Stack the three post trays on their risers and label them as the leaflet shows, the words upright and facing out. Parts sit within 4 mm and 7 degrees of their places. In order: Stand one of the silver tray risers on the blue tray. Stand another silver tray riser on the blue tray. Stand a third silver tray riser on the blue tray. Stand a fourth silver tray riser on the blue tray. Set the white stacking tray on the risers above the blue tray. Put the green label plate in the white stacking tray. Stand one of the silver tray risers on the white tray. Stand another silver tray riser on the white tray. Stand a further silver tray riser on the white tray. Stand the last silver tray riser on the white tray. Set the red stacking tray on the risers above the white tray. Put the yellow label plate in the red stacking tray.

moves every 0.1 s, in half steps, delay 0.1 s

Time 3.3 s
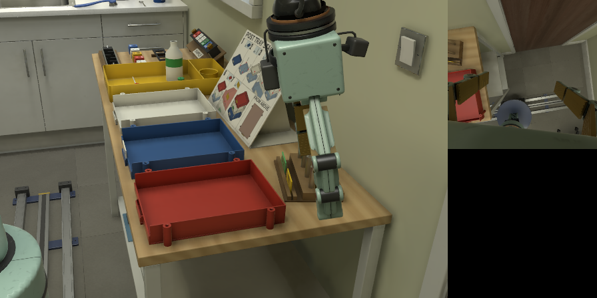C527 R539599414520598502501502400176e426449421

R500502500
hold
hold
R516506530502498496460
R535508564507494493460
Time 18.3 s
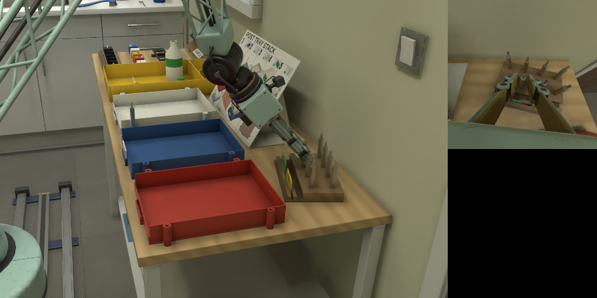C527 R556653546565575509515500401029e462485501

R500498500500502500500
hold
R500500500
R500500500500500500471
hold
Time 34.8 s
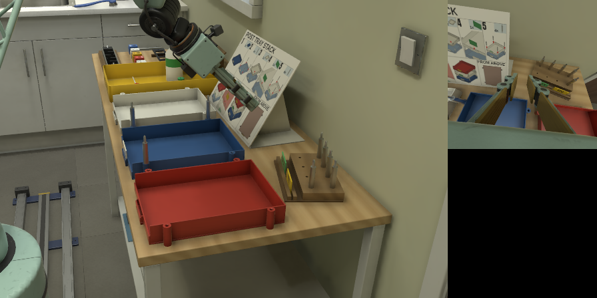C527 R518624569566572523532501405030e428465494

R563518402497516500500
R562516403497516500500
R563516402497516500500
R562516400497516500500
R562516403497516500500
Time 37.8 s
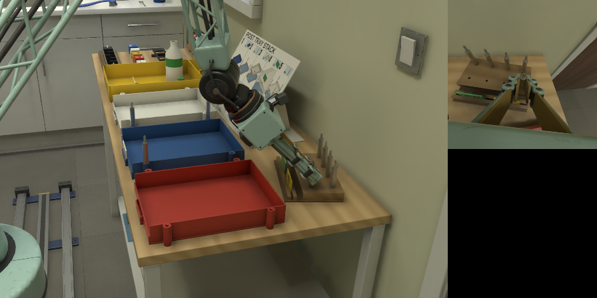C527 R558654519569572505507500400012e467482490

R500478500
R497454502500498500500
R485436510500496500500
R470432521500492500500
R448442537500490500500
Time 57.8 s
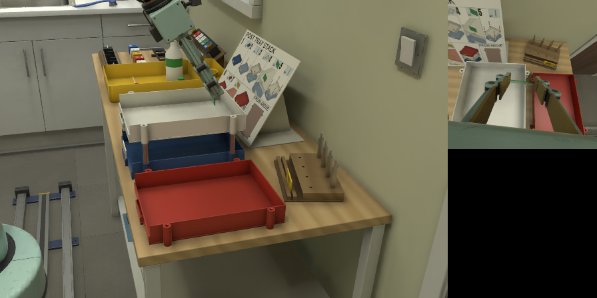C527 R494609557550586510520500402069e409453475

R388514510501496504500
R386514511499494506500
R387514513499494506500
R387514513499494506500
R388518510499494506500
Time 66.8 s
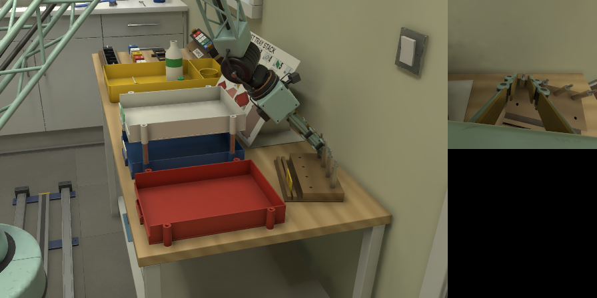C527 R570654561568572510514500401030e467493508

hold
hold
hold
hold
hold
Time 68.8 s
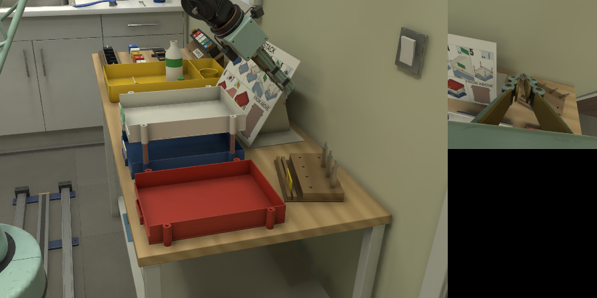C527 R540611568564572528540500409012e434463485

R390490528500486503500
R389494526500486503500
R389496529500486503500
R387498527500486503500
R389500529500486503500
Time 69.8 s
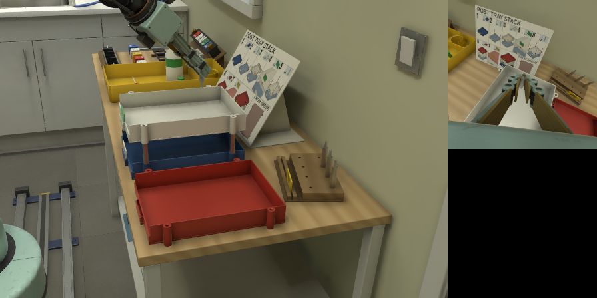C527 R482606583557571542560499420012e406454479

R387498530500484503500
R387498530500486503500
R389500529500488503500
R389502529501488504500
R393510528500486503500
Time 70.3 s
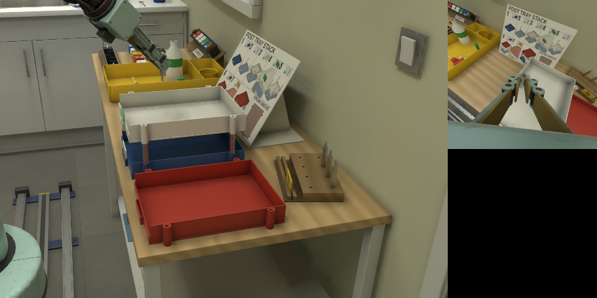C527 R454605590551572548569499427012e394452478

R403520526500484503500
R426528520500486503500
R458532513
R483526507501494504500
R497516502
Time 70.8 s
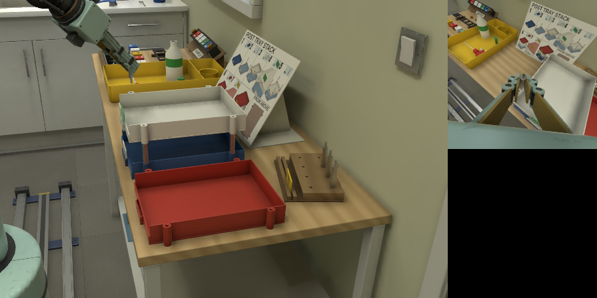C527 R432609596546572552575499434012e387453482

hold
R500500500500500500500
hold
hold
hold
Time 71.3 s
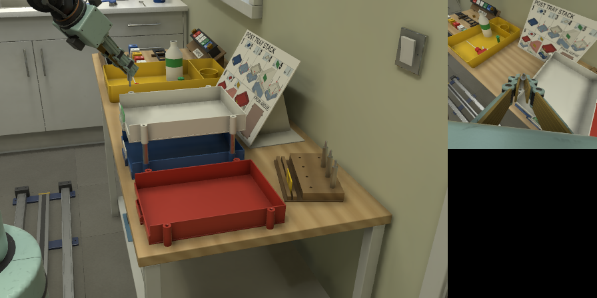C527 R432611596544572553576500436012e388454483

R501514502
R501526502
R501534502
R500528500
R500528500
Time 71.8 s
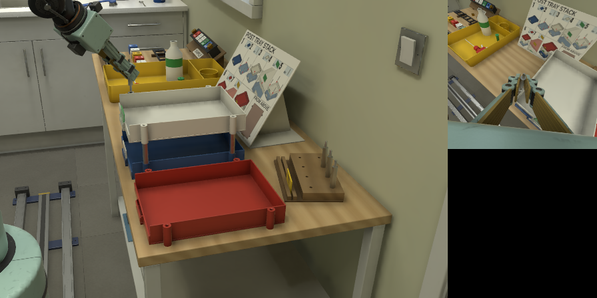C527 R432616596545572553576500435012e388455488

R500528500
R500518500
hold
hold
hold
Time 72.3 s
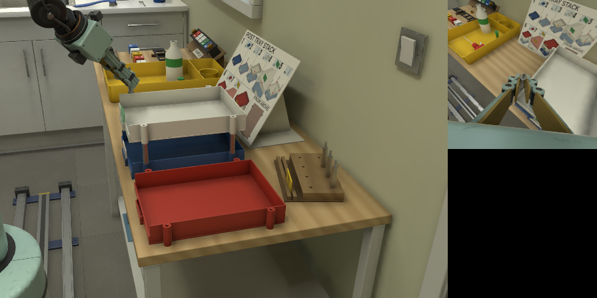C527 R432621596545572553576500436012e389457493

R500502500500500500517
hold
hold
hold
hold
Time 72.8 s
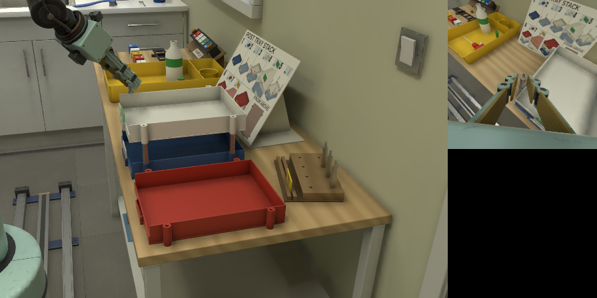C527 R432621596545572553576500436029e389458493

hold
hold
hold
R500472500500502500500
R500442500500504500500
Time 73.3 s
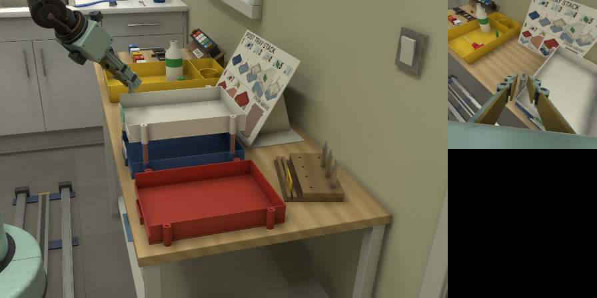C527 R432621596545572553576500435030e389458493

R500416497500508500500
R503412500500510500500
R512410496498514501500
R528410491498516501500
R557438480500518500500
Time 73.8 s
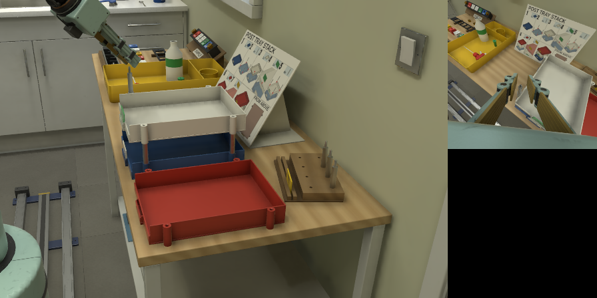C527 R432604596547572550573500431030e386451477

R583484469500516500500
R601520463500516500500
R605532461500516497500
R603532460500514497500
R603534460499514498500
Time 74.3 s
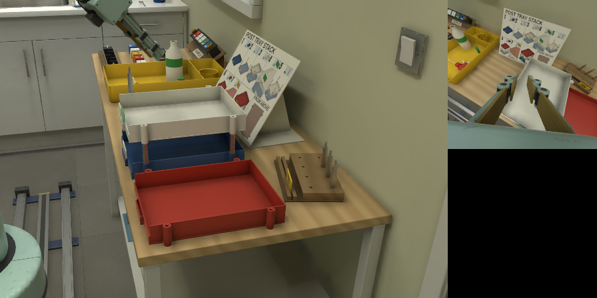C527 R451596589552574543562501422030e392450472

R603534460499516498500
R600534462499516498500
R602532461499516498500
R602532461499516498500
R602534461499516496500
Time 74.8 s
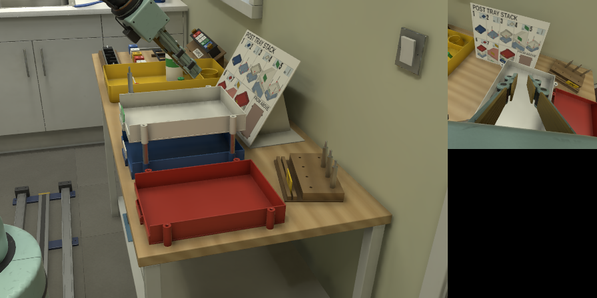C527 R480605578557574535551501414030e403453477

R603534460499516496500
R602532461499514498500
R602532461499514498500
R602534461499516498500
R600532462499516498500
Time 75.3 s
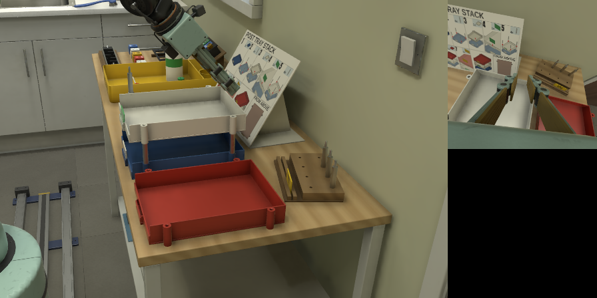C527 R507614567560575528540501409030e418457482

R603534462499516498500
R602534461498514497500
R601532463499514496500
R600532462500514497500
R600532462499514498500
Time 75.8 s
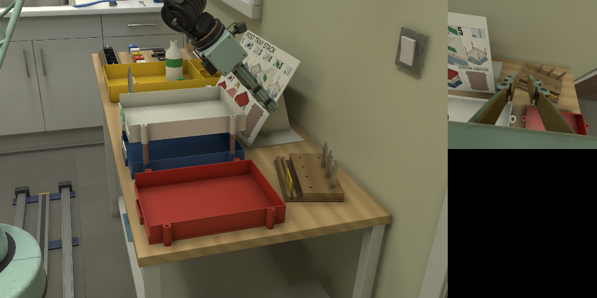C527 R533622557563575519528501404030e434464487

R602534461499516498500
R597532464499514498500
R589530467500512497500
R565532474500510497500
R534532486
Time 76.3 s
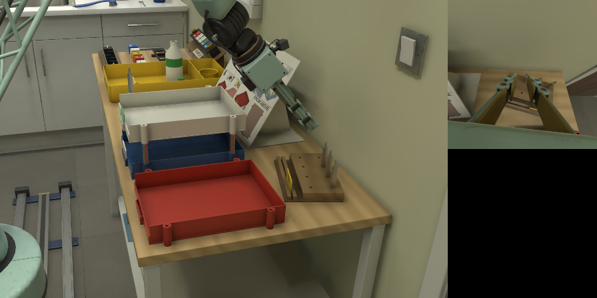C527 R559630547564576512517501401030e452473489

R512524496
hold
hold
R498500501499500498500
hold
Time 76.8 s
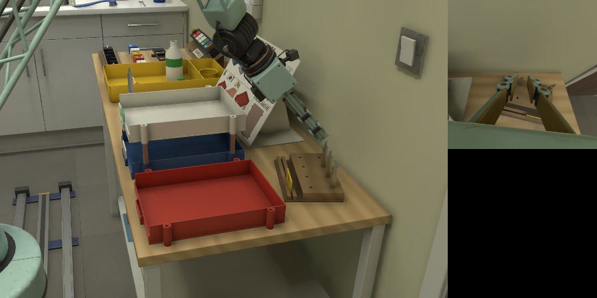C527 R563635546565575510515501401030e456476491

hold
R508518501
R519546503
R528570505
R528574505
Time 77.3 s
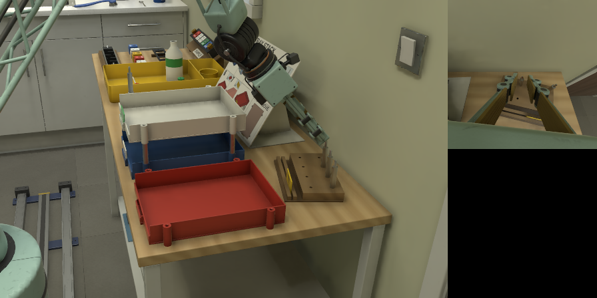C527 R565639546566575510514500401030e459479493

R523562506
R518546505500500500500
R508524501
hold
hold
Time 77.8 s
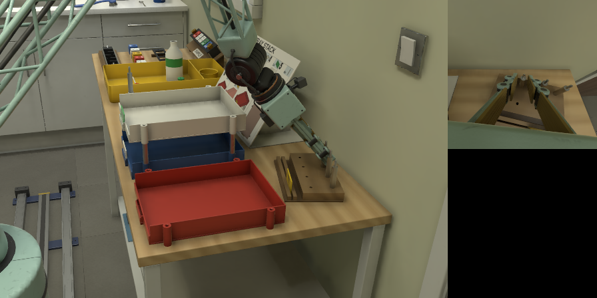C527 R570654547566575509514499401029e469489500

R500500500
R500502500500500500470
hold
hold
hold
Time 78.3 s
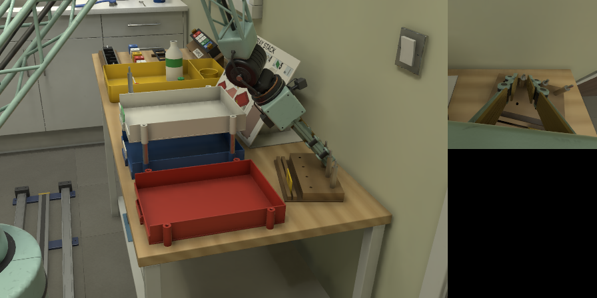C527 R570654547566575509514500401027e469489500

hold
hold
hold
R500484500
R500462500
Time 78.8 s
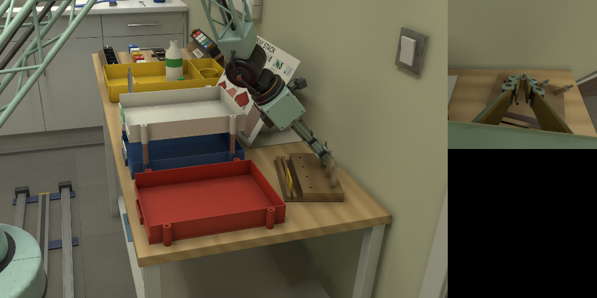C527 R570654547566575509514500401012e469489500

R489438498500502500500
R474426498500506500500
R448424495500508500500
R422432493498510501500
R403444490498508501500
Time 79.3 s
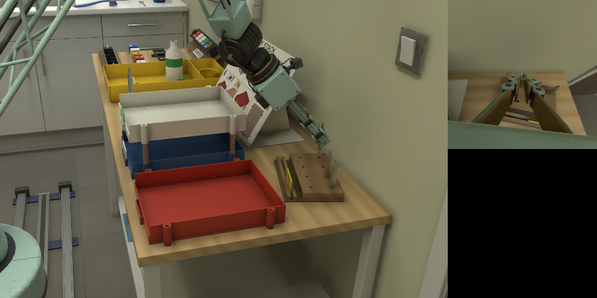C527 R567641547566575508512500401012e459479494

R394456491498508501500
R393464489498506501500
R390468489497506502500
R389472487497506502500
R387478489497506502500
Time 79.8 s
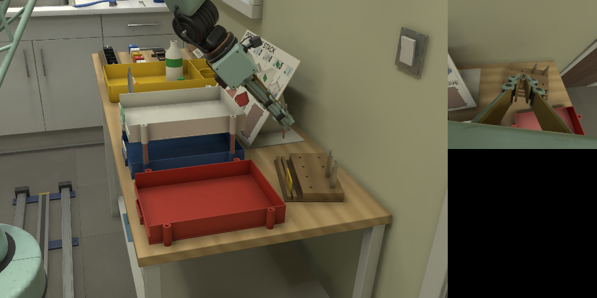C527 R538626544567574505506501400012e438467490

R387478489498508504500
R387478489498508504500
R386480487498508504500
R387480489498506501500
R387478489500506503500
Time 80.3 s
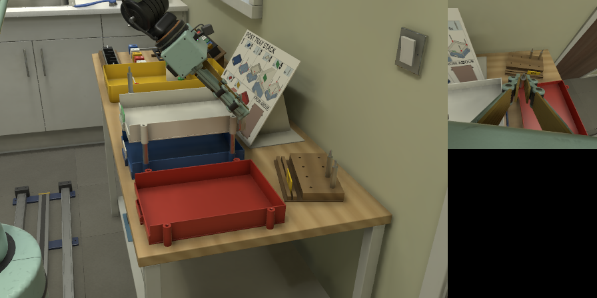C527 R509620542567574501501500400012e419459485

R387478489498508504500
R387480489498508504500
R387480491498508504500
R388478490498508504500
R388480490498508504500
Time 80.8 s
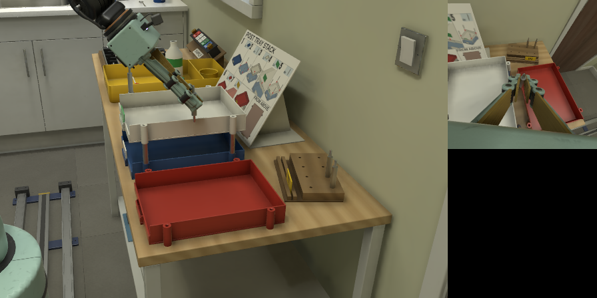C527 R482614539568574499497501400012e401453479

R393482489498506504500
R398486490498506504500
R424498492
R452512497498504504500
R480516499
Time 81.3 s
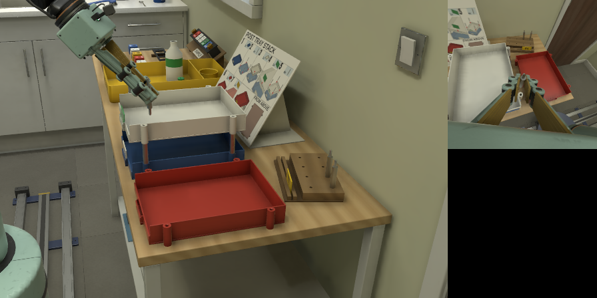C527 R453609537567574495492501400012e388450473

R492510499
R499502498
hold
hold
hold
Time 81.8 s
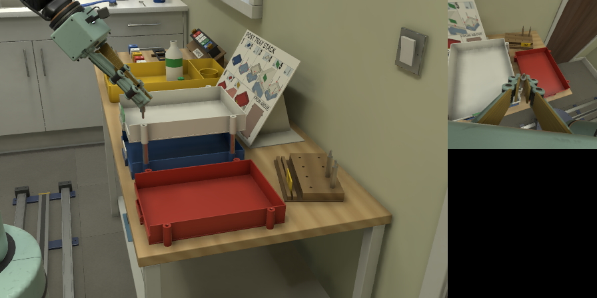C527 R450611536566575494491500400012e388451475

R500514500
R501526502
R501532502
R500530500
R500528500
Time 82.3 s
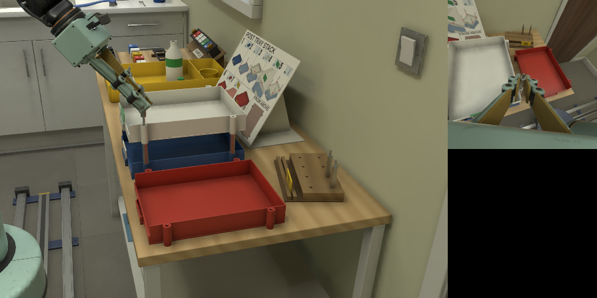C527 R450615537566575494491500400012e388452480

R500526500
R499518498
R500508500
hold
hold
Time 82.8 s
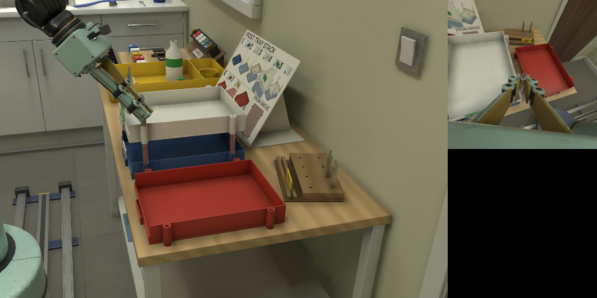C527 R450621537566575494491500400012e389454485

hold
hold
R500502500500500500517
hold
hold
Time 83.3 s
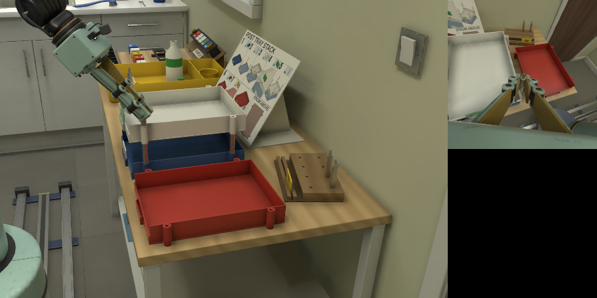C527 R450621537566575494491500400012e389454485

hold
hold
hold
hold
hold
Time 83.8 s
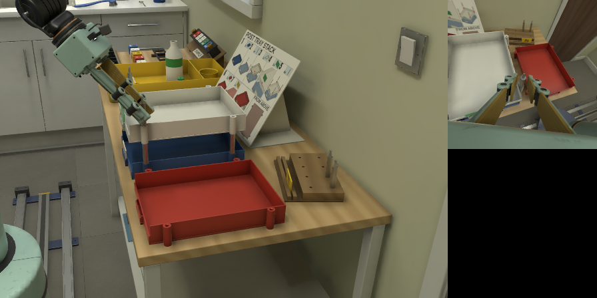C527 R450621537566575494491500400029e389454485

R509478499
R523460498500498500500
R557468497500496500500
R589492499500494497500
R608508498
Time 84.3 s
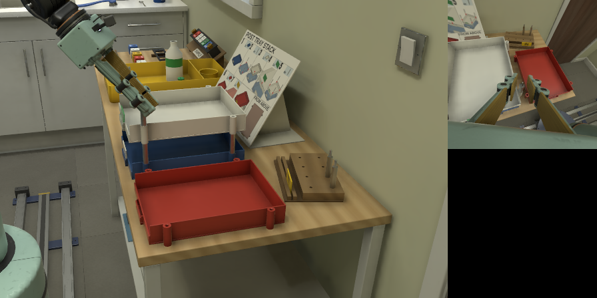C527 R456616536566575495492500400029e391452479

R607512496499496496500
R608516498501494494500
R607518496501494494500
R606516494501494494500
R605516497501494494500
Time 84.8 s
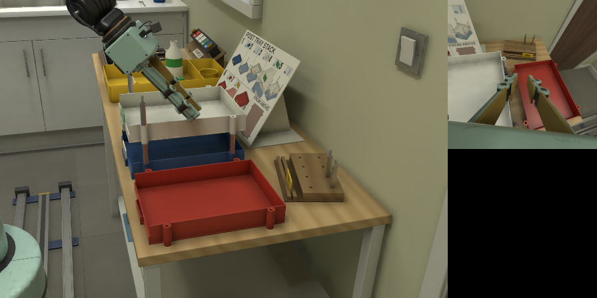C527 R484619535567575497496499400029e405455482

R605516497501494494500
R608518498502494496500
R607518496502494496500
R607516496503492493500
R607518496
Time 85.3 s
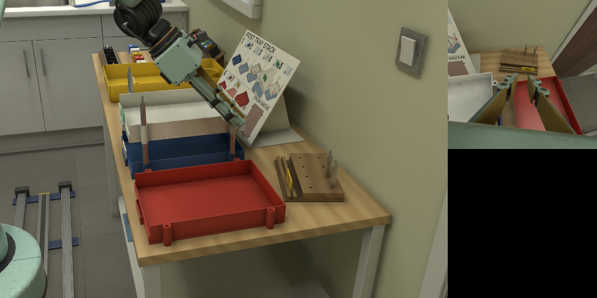C527 R512623534567574500500499400029e422459485

R607516496501494494500
R607518496501494494500
R607518496501494494500
R605518497502494496500
R605518497502494496500
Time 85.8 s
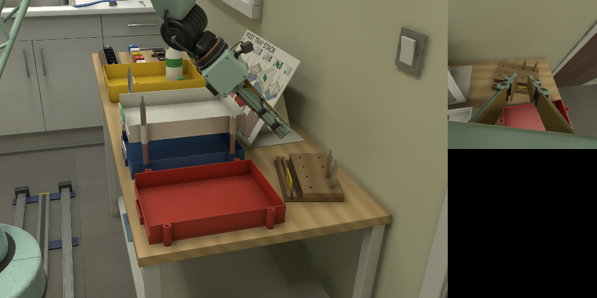C527 R537627533569572503505500400029e439466486

R598518497502494496500
R584522498
R555524498499496496500
R530524501
R511514502
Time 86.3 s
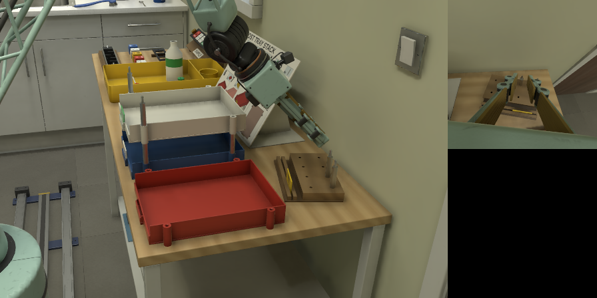C527 R562633532569572506509500400029e455473486

R503506500
R500500500502500499500
hold
hold
R511530502
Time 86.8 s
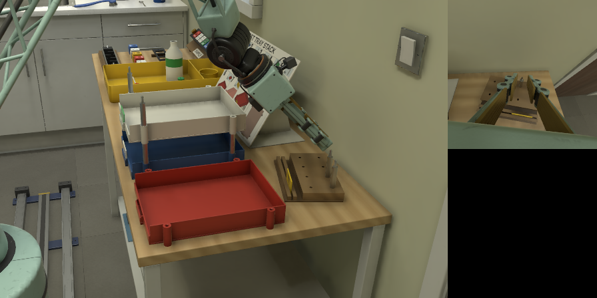C527 R564635532570571507510500400029e457474487

R524560503
R532580504
R528572502
R521556502
R516540501
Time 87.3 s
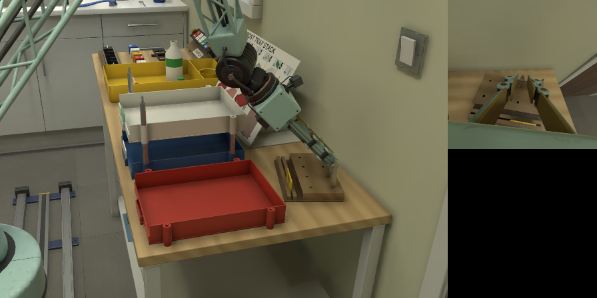C527 R569648533570571506509500400029e467484493

R506516501
hold
hold
hold
R502500499500500500471
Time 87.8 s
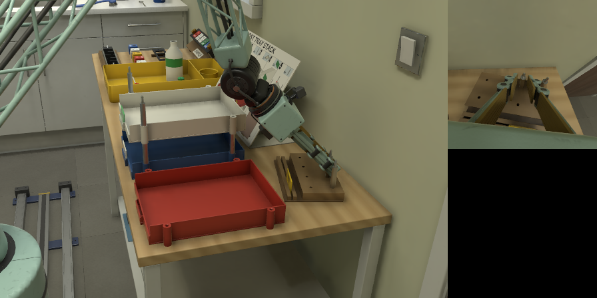C527 R571654533570571507510500400029e471488495

hold
R500500500
hold
hold
hold
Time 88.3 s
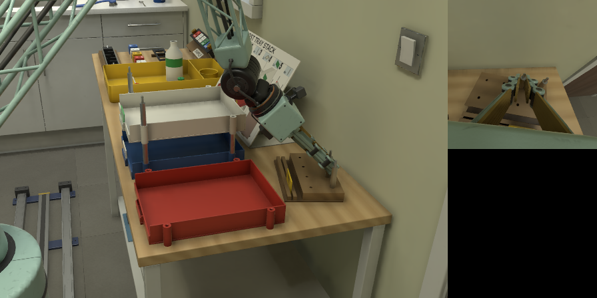C527 R571654533570571507510500400012e471488495

R500496500
R500476500
R498452501500498500500
R492430506500492500500
R484420516500486500500
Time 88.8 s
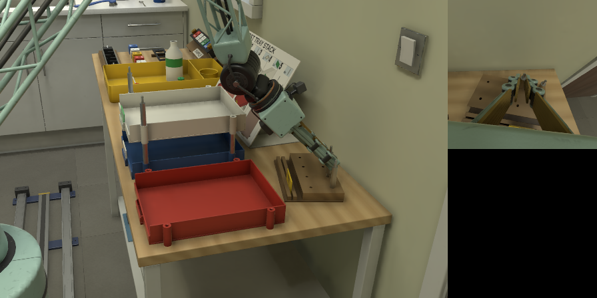C527 R571649533571570507510500401012e468485493

R465418534500482500500
R449422553501482502500
R435434565500482500500
R427444570500484500500
R425454574500486500500
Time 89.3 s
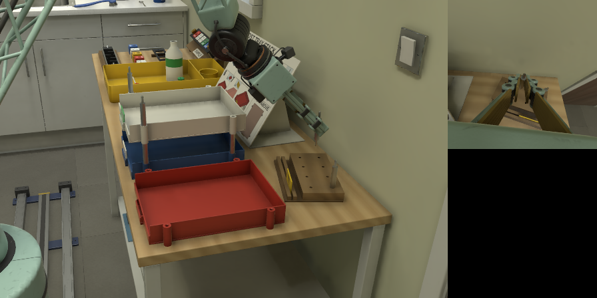C527 R561629543569571517524500403012e453472486

R424462577501488502500
R423466578501488502500
R421470579501488502500
R421474579501488502500
R421476579501488502500
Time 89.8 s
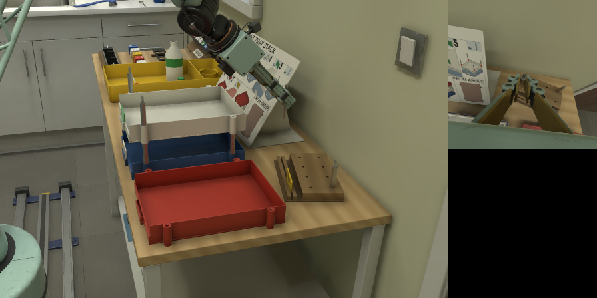C527 R543620561567570523533499406012e437466488

R418476579501486502500
R420478580501486502500
R421478579501486502500
R421478579501486502500
R421476579503486500500
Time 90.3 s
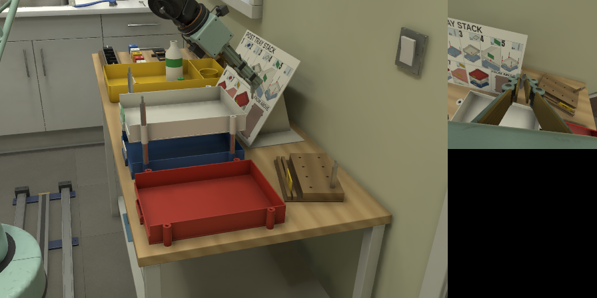C527 R520613583564571530544499410012e425463493

R420478580503486500500
R420480580501486502500
R420484580501486502500
R425496574501486502500
R436506566503486500500
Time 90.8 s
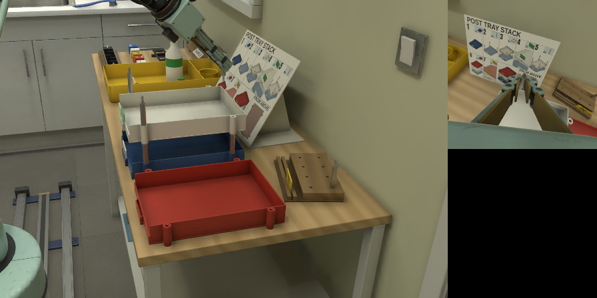C527 R499608604560571537553499415012e414463497

R458518544503488500500
R480526521
R495520506
hold
R500500497
